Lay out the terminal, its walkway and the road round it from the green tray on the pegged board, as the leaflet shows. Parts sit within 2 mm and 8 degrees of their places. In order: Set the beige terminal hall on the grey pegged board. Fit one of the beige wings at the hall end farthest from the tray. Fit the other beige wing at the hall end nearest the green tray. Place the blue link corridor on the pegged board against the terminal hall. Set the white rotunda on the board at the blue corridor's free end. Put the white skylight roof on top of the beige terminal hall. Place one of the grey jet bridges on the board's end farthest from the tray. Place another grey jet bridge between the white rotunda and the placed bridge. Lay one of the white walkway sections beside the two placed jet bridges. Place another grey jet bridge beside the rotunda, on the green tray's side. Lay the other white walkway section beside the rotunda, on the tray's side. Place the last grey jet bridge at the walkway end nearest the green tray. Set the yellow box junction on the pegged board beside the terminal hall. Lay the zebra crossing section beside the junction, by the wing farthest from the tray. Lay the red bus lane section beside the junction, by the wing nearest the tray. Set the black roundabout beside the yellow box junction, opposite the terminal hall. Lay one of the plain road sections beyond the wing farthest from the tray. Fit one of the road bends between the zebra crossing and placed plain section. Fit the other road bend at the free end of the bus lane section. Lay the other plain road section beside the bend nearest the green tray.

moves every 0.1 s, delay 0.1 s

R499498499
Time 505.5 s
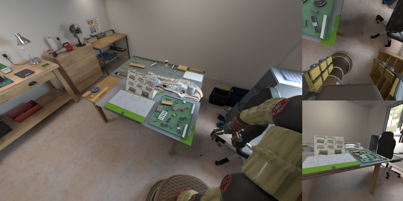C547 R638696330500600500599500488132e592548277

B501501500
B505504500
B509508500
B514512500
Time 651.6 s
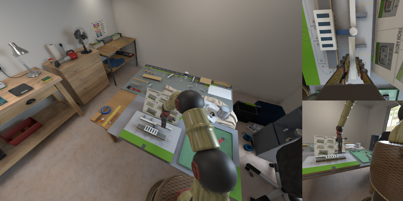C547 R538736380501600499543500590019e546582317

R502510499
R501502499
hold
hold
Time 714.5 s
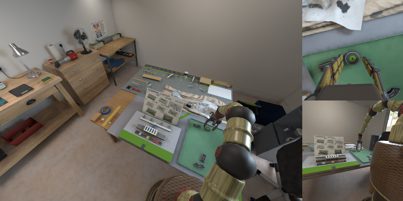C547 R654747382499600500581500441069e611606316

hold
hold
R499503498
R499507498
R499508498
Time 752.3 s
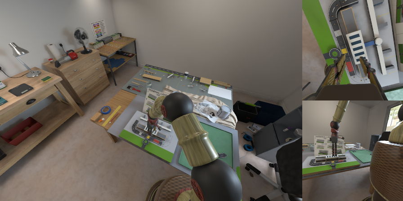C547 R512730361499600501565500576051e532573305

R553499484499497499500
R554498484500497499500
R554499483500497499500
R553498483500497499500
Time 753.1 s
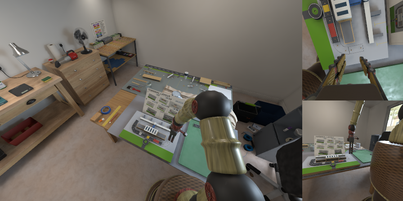C547 R556730348499600501558500582051e557567300

R554498484500497499500
R553498484500497499500
R553499484
R554499484499498498500
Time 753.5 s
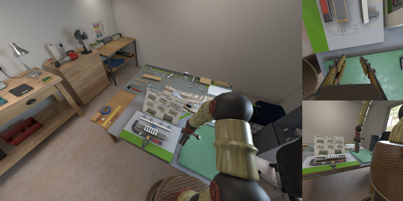C547 R579730341498600501554500584051e570566297

R554499484499497498500
R554499485500497499500
R554499485500497499500
R554498485500497498500
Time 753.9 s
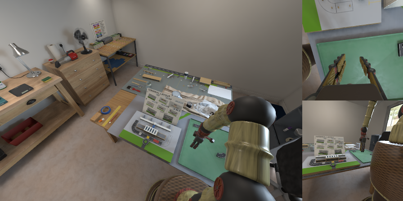C547 R601730334499600500551500586051e583566293

R553498484500497498500
R553498484500497499500
R553499485499497499500
R554499485499497499500
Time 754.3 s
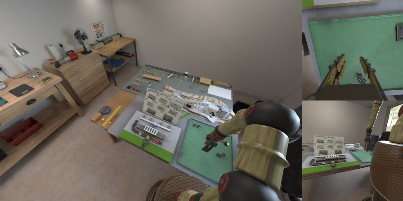C547 R623730328499600501546500589051e596568288

R553501485500497498500
R550507486500497498500
R544516487
R533526490499499499500
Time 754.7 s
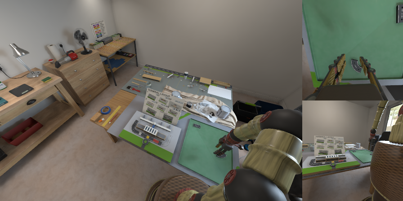C547 R645732321499600501542500591051e607572284

R521531494
R509526498
R503517500
R500507500
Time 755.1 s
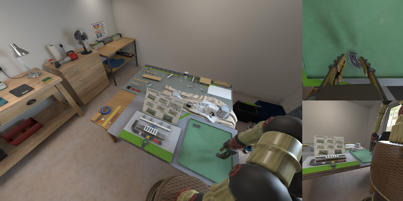C547 R655744318499600500541501591051e616582286

R499502499
hold
hold
Re496504497
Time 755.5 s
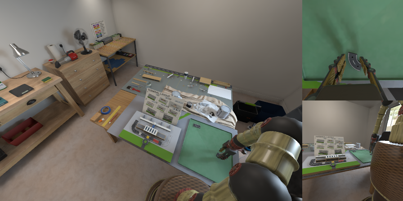C547 R656746318500600500541500591051e618584286

R499498500
hold
hold
R499502499
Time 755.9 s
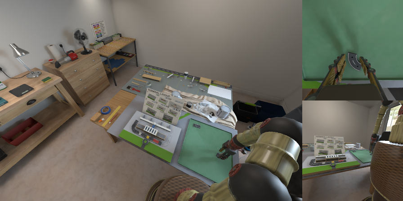C547 R656746319500600500541500591051e617585286

R499505500
R499507500
R499506500
R499506499
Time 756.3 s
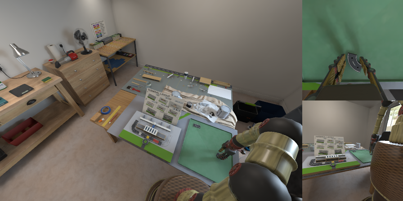C547 R656749319500600500541500591051e618586287

R499504499
R499502499
hold
hold
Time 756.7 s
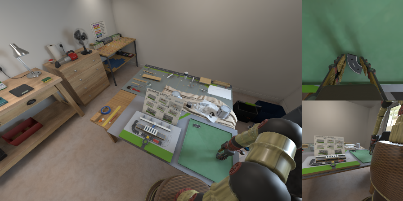C547 R655751319500600500541500591051e619588287

R499498499501500500477
hold
hold
hold
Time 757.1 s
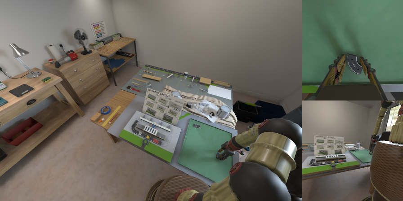C547 R655751319500600500542500591051e619588287

hold
hold
hold
hold
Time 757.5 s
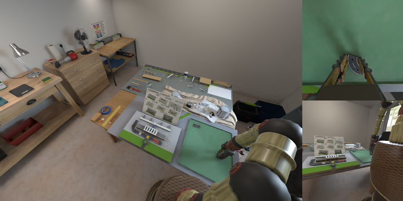C547 R655751319500600500541500591037e619588287

hold
hold
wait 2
R497498500
hold
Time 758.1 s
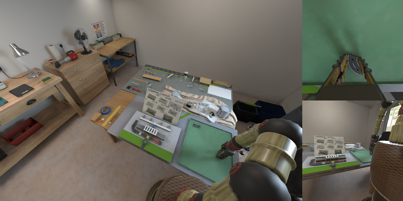C547 R655751319500600500541500591036e619588287

hold
hold
R499485499
R497472499500499500500
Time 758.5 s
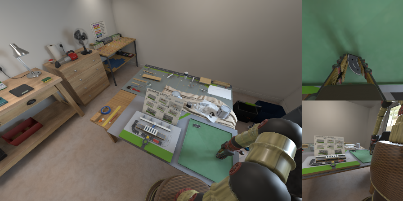C547 R655751319500600500541500591036e618588287

R488463502
R475465503499498500500
R463473506499497500500
R453483507500496500500
